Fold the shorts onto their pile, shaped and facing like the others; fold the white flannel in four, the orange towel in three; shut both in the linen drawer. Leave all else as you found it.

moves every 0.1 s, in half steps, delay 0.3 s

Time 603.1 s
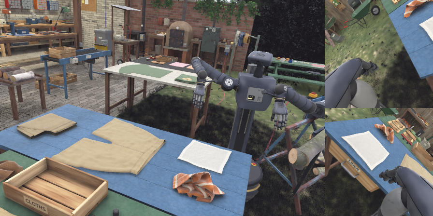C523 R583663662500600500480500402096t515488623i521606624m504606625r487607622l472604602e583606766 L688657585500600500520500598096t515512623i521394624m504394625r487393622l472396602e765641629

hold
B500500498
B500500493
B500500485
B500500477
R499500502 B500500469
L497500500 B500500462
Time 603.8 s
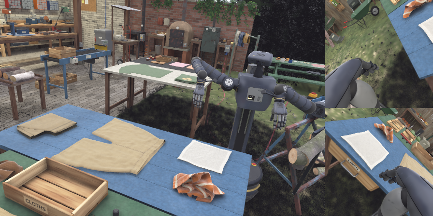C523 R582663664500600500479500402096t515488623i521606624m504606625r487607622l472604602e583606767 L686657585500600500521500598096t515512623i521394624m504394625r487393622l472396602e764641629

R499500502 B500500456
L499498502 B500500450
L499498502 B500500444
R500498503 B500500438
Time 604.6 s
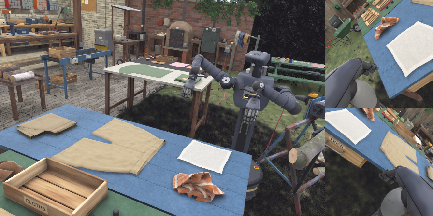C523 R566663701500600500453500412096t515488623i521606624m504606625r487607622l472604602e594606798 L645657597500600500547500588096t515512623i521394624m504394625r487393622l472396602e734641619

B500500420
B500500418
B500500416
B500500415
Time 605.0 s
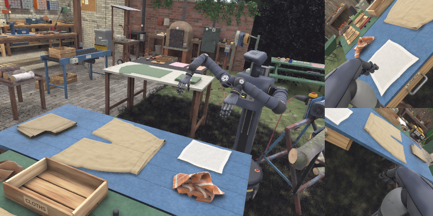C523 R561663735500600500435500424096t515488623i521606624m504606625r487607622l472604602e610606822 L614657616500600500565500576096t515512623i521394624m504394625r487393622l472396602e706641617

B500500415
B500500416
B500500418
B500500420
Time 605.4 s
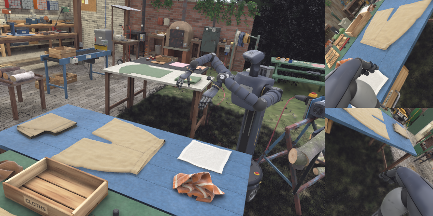C523 R564663768500600500420500441096t515488623i521606624m504606625r487607622l472604602e633606844 L589657640500600500580500559096t515512623i521394624m504394625r487393622l472396602e676641622

B500500422
B500500426
B500500430
B500500435
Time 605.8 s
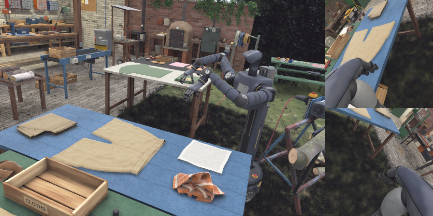C523 R577663807500600500406500465096t515488623i521606624m504606625r487607622l472604602e661606860 L566657677500600500594500535096t515512623i521394624m504394625r487393622l472396602e648641634

B500500440
B500500446
B500500452
R498500499 B500500459
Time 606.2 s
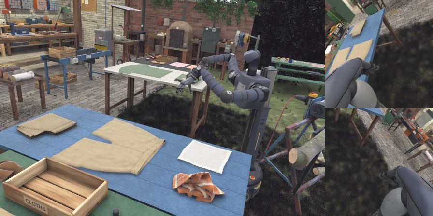C523 R593663833500600500401500485096t515488623i521606624m504606625r487607622l472604602e688606868 L556657708500600500599500515096t515512623i521394624m504394625r487393622l472396602e626641649

B500500465
L500500497 B500500472
R500498497 B500500480
B500500488
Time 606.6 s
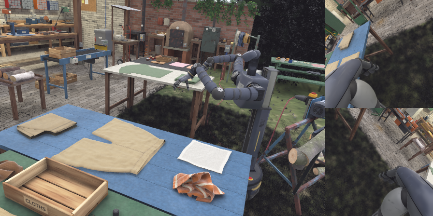C523 R607663848500600500400500499096t515488623i521606624m504606625r487607622l472604602e707606870 L553657729500600500600500501096t515512623i521394624m504394625r487393622l472396602e614641663

R498500496 L501500496 B500500494
hold
hold
hold
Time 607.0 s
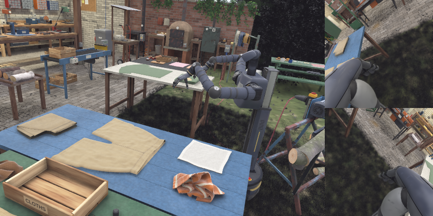C523 R613663853500600500400500504096t515488623i521606624m504606625r487607622l472604602e715606870 L553657738500600500600500496096t515512623i521394624m504394625r487393622l472396602e609641669

hold
B503500500
B508500500
B514500500
B520500500
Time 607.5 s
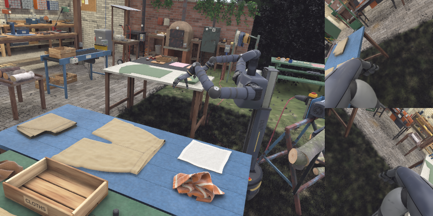C523 R613663853500600500400500504096t515488623i521606624m504606625r487607622l472604602e715606870 L553657738500600500600500496096t515512623i521394624m504394625r487393622l472396602e609641669

B526500500
B532500500
B537500500
B542500500
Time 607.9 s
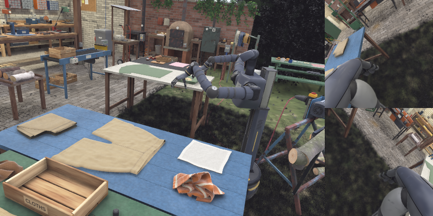C523 R608663853500600500400500504096t515488623i521606624m504606625r487607622l472604602e710606870 L548657738500600500600500496096t515512623i521394624m504394625r487393622l472396602e603641669

B547500500
B552500500
B556500500
B560500500
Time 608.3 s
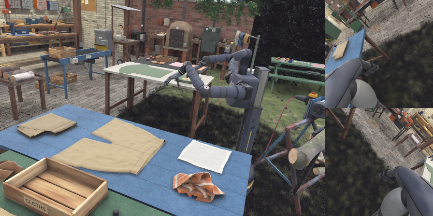C523 R592663854500600500400500504096t515488623i521606624m504606625r487607622l472604602e694606871 L532657738500600500600500496096t515512623i521394624m504394625r487393622l472396602e588641670

B564500500
B567500500
B569500500
B571500500
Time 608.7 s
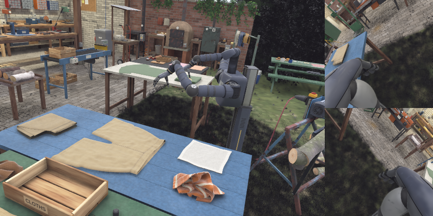C523 R572663855500600500400500504096t515488623i521606624m504606625r487607622l472604602e670606872 L511657739500600500600500496096t515512623i521394624m504394625r487393622l472396602e564641671

B572500500
B573500500
B574500500
B575500500
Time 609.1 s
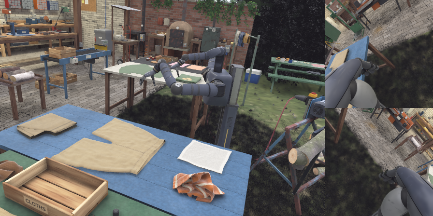C523 R538663856500600500400500504096t515488623i521606624m504606625r487607622l472604602e641606873 L478657741500600500600500496096t515512623i521394624m504394625r487393622l472396602e534641672

B574500500
B573500500
B571500500
B569500500
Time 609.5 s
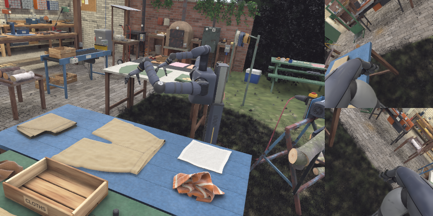C523 R506663858500600500400500504096t515488623i521606624m504606625r487607622l472604602e609606874 L446657742500600500600500496096t515512623i521394624m504394625r487393622l472396602e502641674

B567500500
B564500500
B561500500
B557500500
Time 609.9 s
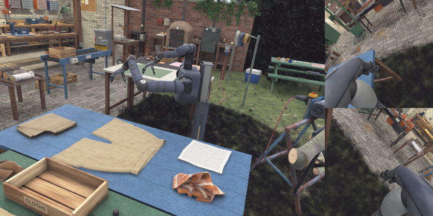C523 R475663859500600500400500504096t515488623i521606624m504606625r487607622l472604602e578606876 L415657744500600500600500496096t515512623i521394624m504394625r487393622l472396602e471641675

B553500500
B548500500
B543500500
B538500500
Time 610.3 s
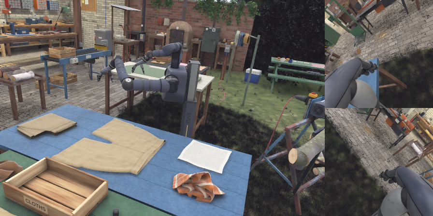C523 R452663860500600500400500504096t515488623i521606624m504606625r487607622l472604602e551606877 L391657745500600500600500496096t515512623i521394624m504394625r487393622l472396602e445641676

B533500500
B528500500
B522500500
B515500500
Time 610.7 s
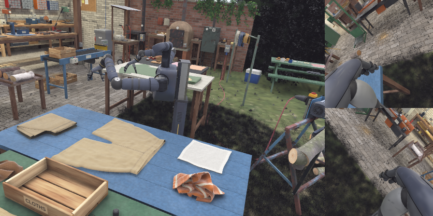C523 R429664861500600500400500504096t515488623i521606624m504606625r487607622l472604602e532606878 L369657746500600500600500496096t515512623i521394624m504394625r487393622l472396602e426641677

B509500500
hold
B501500505
B501500512
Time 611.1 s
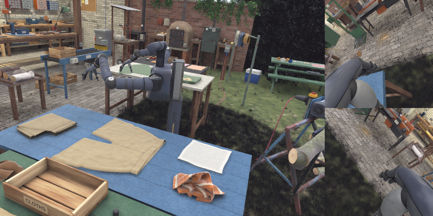C523 R419664862500600500400500504096t515488623i521606624m504606625r487607622l472604602e522606878 L359657746500600500600500496096t515512623i521394624m504394625r487393622l472396602e416641677

B502500522
R497500498 L498502496 B503500531
B505500539
B506500546
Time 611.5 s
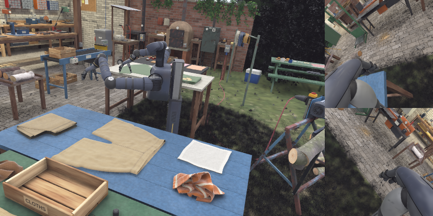C523 R417663860500600500400500503096t515488623i521606624m504606625r487607622l472604602e519606878 L359657744500600500600500497096t515512623i521394624m504394625r487393622l472396602e416641676

R500500497 L500500497 B506500553
R500500497 B507500559
R500498497 B508500565
B508500570
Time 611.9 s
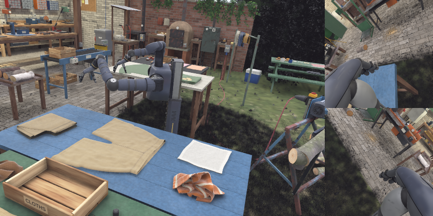C523 R403663849500600500400500492096t515488623i521606624m504606625r487607622l472604602e503606878 L358657726500600500600500508096t515512623i521394624m504394625r487393622l472396602e422641665

B509500575
R501500498 B509501578
L501498498 B510501581
B510501583
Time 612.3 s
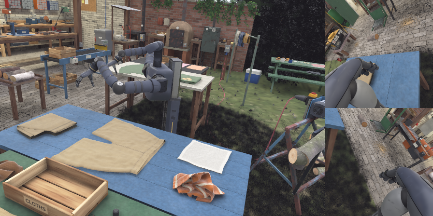C523 R383663825500600500404500473096t515488623i521606624m504606625r487607622l472604602e475606873 L362657696500600500596500527096t515512623i521394624m504394625r487393622l472396602e437641649

B510501583
L501500498 B510501583
B510501582
B509501581
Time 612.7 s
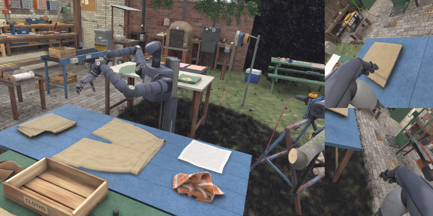C523 R364663791500600500413500451096t515488623i521606624m504606625r487607622l472604602e442606859 L375657661500600500587500549096t515512623i521394624m504394625r487393622l472396602e459641632

B509501578
L502500501 B509501573
B508501568
B507501564
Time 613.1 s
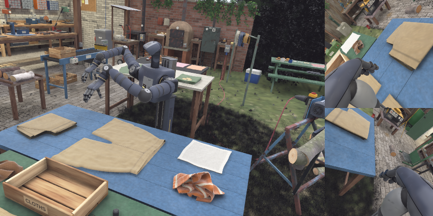C523 R355663752500600500428500431096t515488623i521606624m504606625r487607622l472604602e413606837 L397657628500600500572500569096t515512623i521394624m504394625r487393622l472396602e485641622

B507501558
L500498503 B506500551
B505500543
B505500536
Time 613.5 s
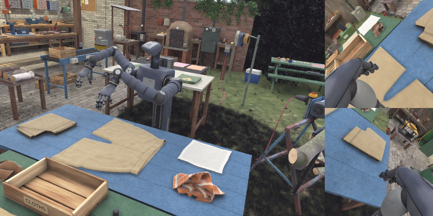C523 R354663718500600500444500417096t515488623i521606624m504606625r487607622l472604602e393606814 L421657606500600500556500583096t515512623i521394624m504394625r487393622l472396602e509641618

R499500504 L499498502 B504500529
L497500500 B502500520
B501500512
R499498504 L498498503
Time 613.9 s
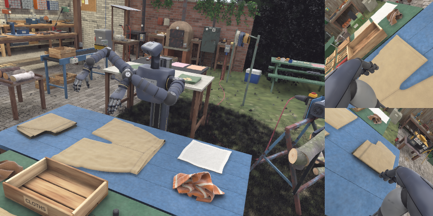C523 R357663698500600500454500411096t515488623i521606624m504606625r487607622l472604602e383606796 L437657595500600500546500589096t515512623i521394624m504394625r487393622l472396602e524641618

hold
hold
hold
hold
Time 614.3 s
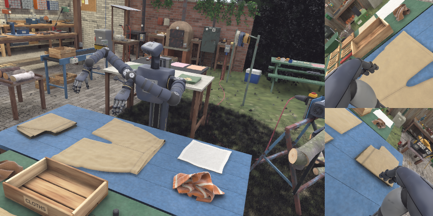C523 R359663690500600500459500409096t515488623i521606624m504606625r487607622l472604602e381606791 L445657592500600500541500591096t515512623i521394624m504394625r487393622l472396602e529641619

R513504495500496500500t500506501i500494501m500493500r500493500l500495503 L514506500500504500500t500494501i500506501m500507500r500507500l500505503
R530510489500492500500t500512501i500488501m500488500r500488500l500491505 L530514502500508500500t500489501i500512501m500512500r500512500l500509505
R547516482500486500500t500511501i500487501m500488500r500488500 L545520502500512500500t500488501i500513501m500512500r500512500
R559520475500482500500t500513500i500488500m500488500r500488500l501490504 L555526502500516500500t500487500i500512500m500512500r500512500l501510504
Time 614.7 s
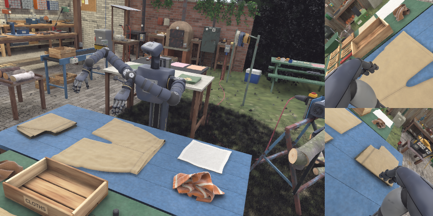C523 R359663690500600500459500409096t515488623i521606624m504606625r487607622l472604602e381606791 L444657592500600500541500591096t515512623i521394624m504394625r487393622l472396602e529641619

R565522472500480500500t500512500i500489500m500488500r500488500l501490503 L565530501500520500500t500488500i500511500m500512500r500512500l501510503
R571526471500480500500t500512500i500489500m500488500r500488500l501491502 L571532503502522501500t500488500i500511500m500512500r500512500l500509502
R574526471500478500500t500511500i500490500m500488500r500489500l500493501 L573534504503522500500t500489500i500510500m500512500r500511500l500507501
R575526469500478500500t500511500i500496500m500498500r500495500l500495500e465530466 L573534504501520498500t500489500i500504500m500502500r500505500l500505500
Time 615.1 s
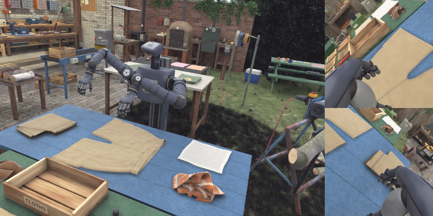C523 R368666687500600500468500405076t515501624i521591626m504593625r488593622l472595607e379608789 L453661592500600500549500587076t515499624i521409626m504407625r488407622l472405607e539646617

R575526469500478500500t500501500i500498500m500498500r500498500l500498500e462538457 L573534504500520500500t500499500i500502500m500502500r500502500
R574528471500478500500t500502500i500497500m500498500r500498500l500496500e464532453 L571532503500522500500t500496500i500504500m500503500r500502500l500504500
R569526470498480499500t501517497i500488498m500492499e479496446 L569532502500522500500t501481496i500513498m500509498
R568524472498480499500t500501500i500498500m500497500 L569530502500520500500t500495500i500503500m500501500
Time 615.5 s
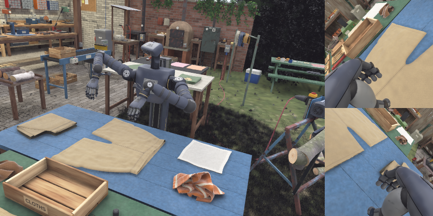C523 R386673679500600500486500401048t515517624i521579626m504580625r488580622l473583609e372613783 L470669593500600500563500577048t515483624i521421626m504420625r488420622l473417609e557653619

R571524471500478500500i500502500 L571532503502520501500t500504500i500497500m500499500
R574526471500478500500 L571532503503520500500e580500539
R575526469498478499500m500501500 L571534503501522498500i500497500
R573526468498478499500 L571534503500522500500
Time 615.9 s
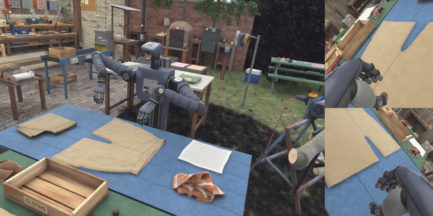C523 R401678673500600500501500400036t515523624i521573625m504576625r488578622l473580609e367613771 L485676594500600499575501566033t516474623i521428625m504424625r488422622l473420609e575657625

R568526472500478500500 L567532502500520500500
R563522476501482498500 L562528502500518500500
R551518479500486497500 L550522501500514500500
R539514483498488499500 L538516502500510500500
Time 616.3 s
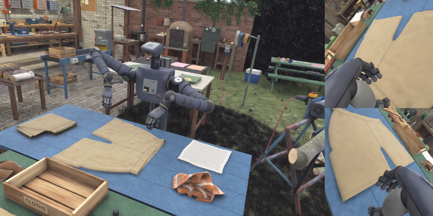C523 R415683668499600500516500401045t515517624i521577625m504577625r488578622l473580609e368602752 L499682595500600500583500555046t515483624i521423625m504423625r488422622l473420609e591657634

R521508490 L520510502500506500500
hold
hold
R499500502
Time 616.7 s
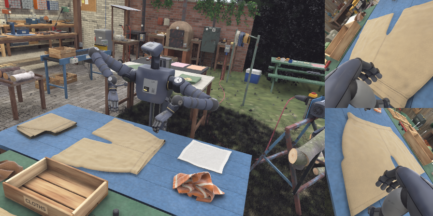C523 R427688663500600500528500404045t515517624i521577625m504577625r488578622l473580609e370599736 L510688595500600499589500545046t515484624i521423625m504422625r488422622l473420609e601655642

R499500502500498500500 L500500500
R500508500 L501508498
R500518500 L501518498
R500528500 L501528496503500500500
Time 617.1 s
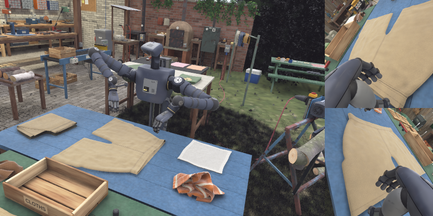C523 R427688663500600500528500404045t515517624i521577625m504577625r488578622l473580609e370599735 L511688595500600500589500545046t515484624i521423625m504422625r488422622l473420609e601655642

R497536500 L499536494
R497546500 L497544493
R499550502 L500550493
R500548500 L501548491
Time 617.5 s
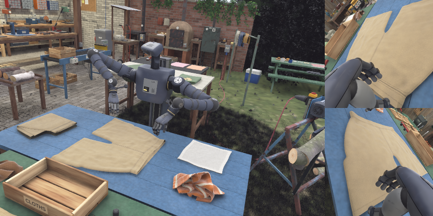C523 R427691663500600500529500404045t515517624i521577625m504577625r488578622l473580609e369602733 L511691594500600500589500545046t515484624i521423625m504422625r488422622l473420609e601656643

R500542500 L500542493
R500536500 L499534494
R499526502e495520489 L500526497
R499514502e500508493 L501516498
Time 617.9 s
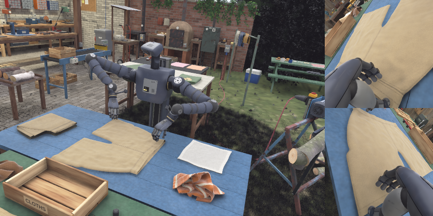C523 R427701663500600500529500404045t515517624i521577625m504577625r488578622l473580609e366611729 L511701593500600501589500545046t515484624i521423625m504422625r488422622l473420609e601659643

R500506500e500502497
Re497502500
hold
hold
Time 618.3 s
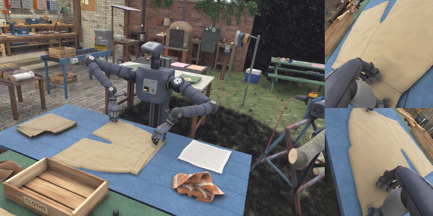C523 R427707663500600500529500404045t515517624i521577625m504577625r488578622l473580609e365615726 L511707592500600501589500545046t515484624i521423625m504422625r488422622l473420609e600660643

hold
L500502500
R502502501 L500504500
R502504501 L499506502
R500506500 L499506502
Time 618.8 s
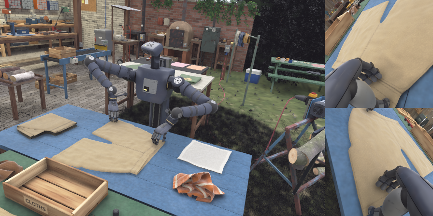C523 R427708663500600500529500404045t515517624i521577625m504577625r488578622l473580609e365616726 L511707592500600501589500545046t515484624i521423625m504422625r488422622l473420609e600660643

L500506500
R500504500
R500504500 L500502500
R500504500 L500502500
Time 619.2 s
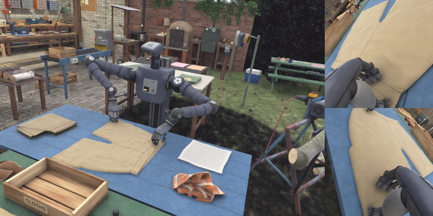C523 R427708663500600500529500404045t515517624i521577625m504577625r488578622l473580609e364617726 L511709592500600501589500545046t515484624i521423625m504422625r488422622l473420609e600661643

R500504500 L500504500
R500504500
L500504500
R500504500 Lm500500501
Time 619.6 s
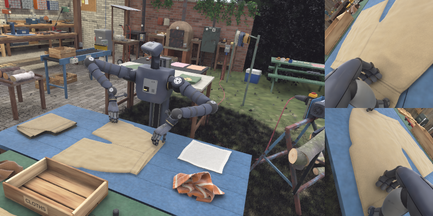C523 R427709663500600500529500404045t515517624i521577625m504577625r488578622l473580609e364617725 L511709592500600501589500545046t515484624i521423625m504423625r488422622l473420609e600661643

hold
Rm500501500
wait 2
Rt500505500i500495500m500496500r500495500l500496500 L500506500t500495500i500505500m500505500r500505500l500504500
R500504497 L498506499
R501504496m500496500r500495500l500496500 L497506498i500505500m500505500r500505500l500504500
R501504496t500505500i500495500m500496500r500495500l500496500 L497506498t500496500i500505500m500505500r500505500l500504500
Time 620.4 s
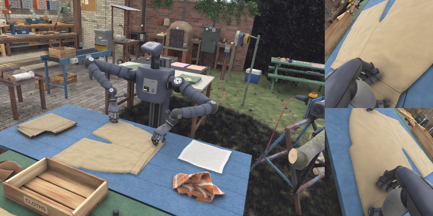C523 R427710663500600500529500404046t515516624i521577625m504577625r488578622l473580609e364618725 L511709592500600500589500545046t515484624i521423625m504423625r488422622l473420609e600661643

R501506496i500495500m500496500r500495500l500496500 L497506498t500496500i500505500m500505500r500505500l500504500
R501506496t501505500i500495500m500496500r500495500l500496500 L497506498i500505500m500505500r500505500l500504500
R501506496t501505500i500494500m500496500r500495500l500495500 L497508498t500496500i500505500m500505500r500505500l500505500
R502506494t501506500i500494500m500496500r500495500l500495500 L497508498t500496500i500505500m500505500r500505500l500505500
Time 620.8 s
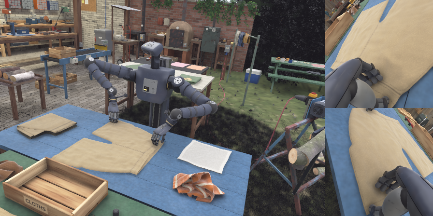C523 R427710662500600500529500404037t514520625i521573625m504572625r488571622l473574609e364618724 L510709592500600500589500545036t515479624i521429625m504428625r488429622l472426609e600661643

R502506494t500506500i500494500m500496501r500495500l500495500 L497506498t500496500i500505500m500505500r500505500l500505500
R501506496t500506499i500493499m500495500r500495500l500495500 L497508498t500495500i500506500m500505500r500505500l500505500
R501506496t500506499i500493499m500495500r500495500l500495500 L497508498t500495500i500506500m500505500r500505500l500505500
R501506496t500506500i500493500m500494500r500494500l500494500 L497508498t500495500i500506500m500505500r500505500l500506500
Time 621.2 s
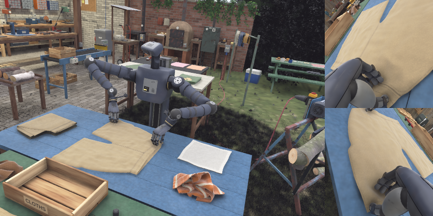C523 R428710661500600500529500404030t515523625i521568626m504568625r488565622l472569609e365617723 L509709591499600500589500545029t515477624i521434626m504432625r488434622l472431609e599662642

R502504494m500495500r500494500l500494500 L497508498t500495500i500507500m500505500r500505500l500506500
R502506494t500504500i500494500m500495500r500494500l500494500 L497508498t500494500i500507499m500505500r500505500l500506500
R501506496t500505500i500492500m500494500r500494500l500494500 L497508498t500494500i500508499m500505500r500505500l500506500
R501506496t500506500m500495500r500494500l500494500 L497510498t500494500i500508499m500505500r500505500l500506500
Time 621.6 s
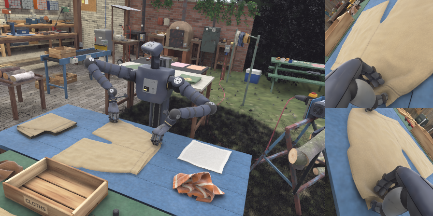C523 R428710660500600500529500404018t515529624i521563626m504562625r488559622l472563609e365617722 L508709590499600500589501545020t515473625i521439626m504436625r488440622l472437609e598662641

Rt500506500i500492499m500494500r500494500l500494500 Lt500494500m500505500r500506500l501506500
R501506498t500506500i500491498m500494500r500495499l501494500 L500510500t500493500i500507499m500505500r500506500l501506500
Rt500507500i500491498m500494500 Lt500492499i500506498m500506499r500505500
Rt500503499m500493499 Lt500496499m500506499
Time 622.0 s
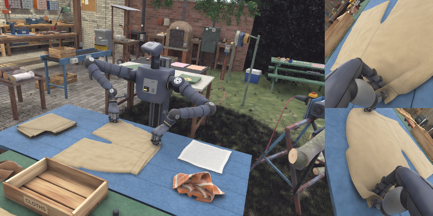C523 R428709659500600499529500404006t515535625i521556627m504555626r487551622l472554610e366617721 L507709590499600500589501545008t515467625i521446626m504442626r488447622l472445610e597663641

R499508502t501516495i499491497m500494497r500499500 Li499502499m500506499r500502499
Rt503532486i497482492m501490494 Lm500506500l500501500
Rt506546475i496475487m501486492 Lt501491498i500503499m500501499
Rt507547473i496475487 Lt503474491i499512495m500505496
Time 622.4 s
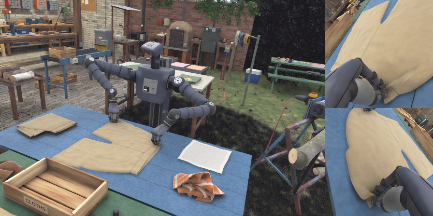C523 R429709658500600499529500404002t515535626i522552626m504553627r487548621l473550610e366617720 L506709590500600500589500545003t515467626i522451625m504446626r487452623l473450610e597663641

Rm500485492 Lt505460481i498519490m501509494
R502506501r502494497 Lt507452473i496524487m501512493
R500498500 L501504498t507453474i495523487m501512494
R498488499r501495497 L500498497
